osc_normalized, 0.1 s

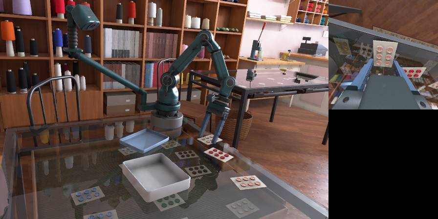R 220 72 15, 6 -32 -95, 98 18 0, 59. Camera 936 -536 426, -83 46 -32, 46 88 8

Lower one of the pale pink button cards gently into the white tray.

[0.023, -0.046, 0.053, 0.009, 0.001, -0.008, -0.40]
